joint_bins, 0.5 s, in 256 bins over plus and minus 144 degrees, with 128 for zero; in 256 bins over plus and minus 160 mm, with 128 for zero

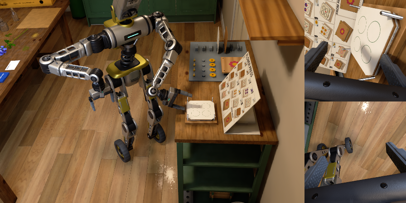R joints 92 89 -99 131 -95 85 -137, 300 -340 124, 0 0 -100, 0 -100 0, 110. L joints 85 -13 -126 60 52 -103 43, 552 66 97, 57 73 -38, -24 -30 -92, 99. Torso joints 459. Base. Camera 1560 -718 1253, -65 36 -67, 54 84 -8

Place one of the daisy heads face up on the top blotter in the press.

128 128 128 128 128 128 128 255 130 129 130 131 129 126 128 229 128 128 128 128
